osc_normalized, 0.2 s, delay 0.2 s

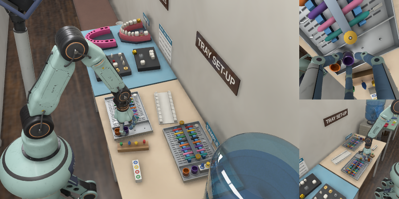R 335 112 36, 2 2 -100, 60 -80 0, 34, tips 0 -26 146, 21 12 146, -22 12 146. Base. Camera 319 -925 1168, 10 73 -67, 99 -15 -2

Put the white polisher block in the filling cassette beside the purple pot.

[0.000, 0.000, 0.025, 0.000, 0.000, 0.000, 0.48, 0.000, 0.000, 0.000, 0.000, 0.000, 0.000, 0.000, 0.000, 0.000, 0.000, 0.000, 0.000]
